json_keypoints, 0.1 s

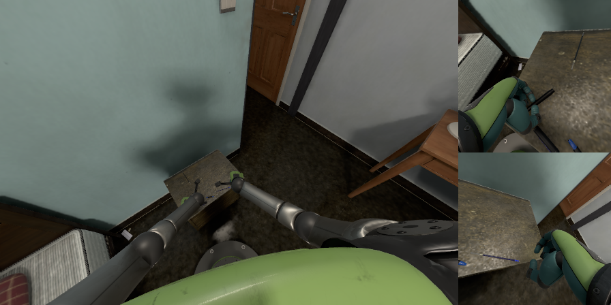R 505 -140 76, 2 5 -100, 97 -23 0, 6, tips 18 32 106, 18 62 108, 7 43 74, -10 40 66, -22 39 60. L 471 120 -2, 11 -23 -97, -30 -94 18, 0, tips 18 -36 106, 19 -59 108, 6 -43 74, -10 -40 66, -22 -39 60. Camera 120 -19 949, 57 -15 -81, -25 -97 0
{"right": {"points": [503.3, -146.6, 196.0, 492.7, -137.2, 76.1, 518.1, -143.3, 76.3], "thumb": [17.9, 31.9, 106.1], "index": [18.0, 62.5, 107.9], "middle": [6.6, 43.5, 73.8], "ring": [-9.7, 40.0, 65.6], "little": [-21.5, 39.1, 59.5]}, "left": {"points": [458.0, 147.3, 114.2, 468.3, 110.9, -0.2, 474.3, 129.6, -3.8], "thumb": [17.5, -36.3, 106.3], "index": [18.7, -58.7, 107.6], "middle": [6.2, -43.4, 74.3], "ring": [-10.2, -40.3, 66.0], "little": [-21.6, -38.7, 59.6]}}

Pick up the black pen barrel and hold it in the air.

{"right": {"points": [503.6, -146.6, 195.8, 492.8, -137.2, 75.9, 518.5, -143.4, 76.0], "thumb": [17.9, 31.7, 106.2], "index": [17.9, 62.8, 107.6], "middle": [6.6, 43.7, 73.6], "ring": [-9.7, 40.1, 65.3], "little": [-21.2, 39.2, 59.3]}, "left": {"points": [455.9, 145.9, 109.2, 465.2, 107.2, -4.5, 471.4, 126.3, -8.6], "thumb": [17.5, -36.0, 106.0], "index": [18.1, -57.3, 107.5], "middle": [6.1, -43.3, 74.3], "ring": [-10.3, -40.5, 66.0], "little": [-21.0, -39.4, 59.7]}}
